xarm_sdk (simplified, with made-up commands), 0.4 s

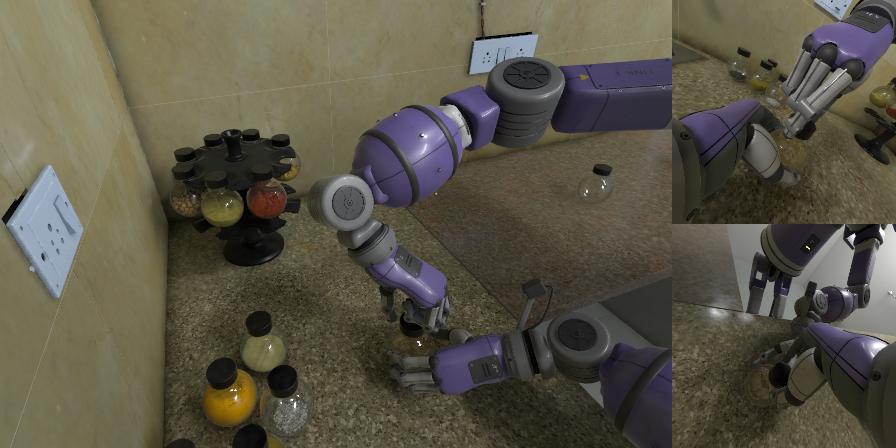R 522 -259 99, 0 0 -100, -77 64 0, 30, tips 15 16 124, 15 78 125, 6 43 74, -10 40 66. L 519 -258 42, 27 -82 -50, -95 -31 0, 63, tips 15 -9 124, 21 -86 125, 4 -87 125, -12 -82 122. Camera 743 64 534, -26 -78 -56, -94 34 -4
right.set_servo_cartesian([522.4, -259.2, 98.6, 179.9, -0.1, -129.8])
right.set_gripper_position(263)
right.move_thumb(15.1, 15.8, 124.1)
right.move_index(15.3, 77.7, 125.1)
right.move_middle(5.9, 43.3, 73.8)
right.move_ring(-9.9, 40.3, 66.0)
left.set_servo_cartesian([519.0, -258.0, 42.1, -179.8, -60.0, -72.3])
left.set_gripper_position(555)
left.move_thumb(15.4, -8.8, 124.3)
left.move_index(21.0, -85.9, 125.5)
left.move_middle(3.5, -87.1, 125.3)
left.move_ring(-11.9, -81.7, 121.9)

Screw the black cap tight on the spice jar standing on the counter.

right.set_servo_cartesian([520.7, -257.3, 98.4, 179.9, -0.1, -129.9])
right.set_gripper_position(246)
right.move_thumb(15.1, 18.3, 124.1)
right.move_index(15.3, 75.2, 125.1)
right.move_middle(5.9, 43.3, 73.9)
right.move_ring(-9.9, 40.3, 66.1)
left.set_servo_cartesian([518.9, -258.1, 42.1, -179.8, -60.1, -72.3])
left.set_gripper_position(427)
left.move_thumb(15.0, -31.8, 121.4)
left.move_index(20.2, -73.4, 124.5)
left.move_middle(4.0, -79.4, 124.3)
left.move_ring(-11.4, -79.2, 121.5)
